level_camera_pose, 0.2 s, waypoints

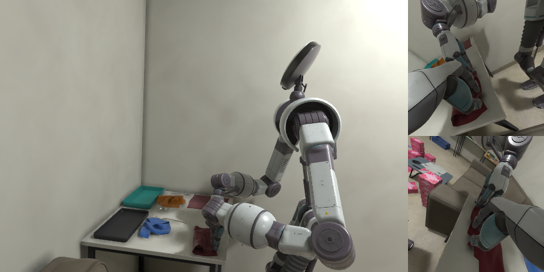R 107 666 1316, -1 100 -1, -25 -2 -97, 21, tips 21 37 153, 30 79 154, 6 79 154. L 95 666 1181, 0 100 5, -4 5 -100, 18, tips 21 -39 153, 30 -77 154, 6 -77 154. Base. Camera 704, 1 14 99, 100 -6 0
R527667579499600499475498403021t500500500i500500500m500500500 L524667545500600505496505400018t500500500i500500500m500500500 B500500500

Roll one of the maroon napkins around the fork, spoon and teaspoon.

R527667579499600499482498402038t501491500i500509500m500508500 L524667545501600504490504401039t500510500i500490500m500490500
